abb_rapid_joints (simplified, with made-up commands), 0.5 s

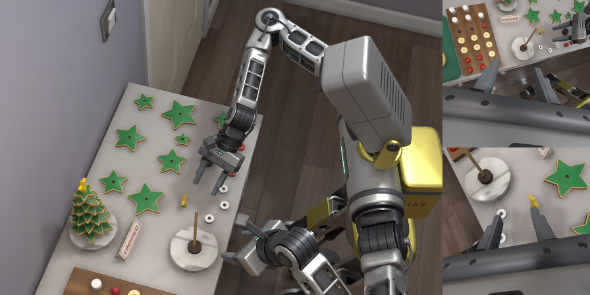R joints 91 46 -103 123 -119 42 35, 433 -39 90, 39 55 -74, 81 -58 0, 48. L joints 150 75 -108 115 -60 84 4, 375 258 359, 43 -38 -82, -66 -75 0, 55. Torso joints 406. Base. Camera 483 806 1564, -5 -55 -84, -100 0 6
T_ROB_R: MoveAbsJ [90.9,46.4,-102.9,123.1,-119.3,41.7,34.8], v10, fine, tool0;
T_ROB_R: g_MoveTo 47.7;
T_ROB_L: MoveAbsJ [150.3,74.8,-108.2,115.0,-59.8,83.9,4.5], v10, fine, tool0;
T_ROB_L: g_MoveTo 55.3;
Set_torso [406.4];
Set_base [0.0,0.0,0.0];

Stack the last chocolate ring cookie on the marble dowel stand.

T_ROB_R: MoveAbsJ [91.7,66.3,-107.7,126.2,-111.2,35.8,18.0], v300, fine, tool0;
T_ROB_L: MoveAbsJ [151.0,74.8,-109.1,115.0,-59.7,83.7,4.3], v10, fine, tool0;
Set_torso [405.5];
Set_base [-0.1,0.0,0.0];
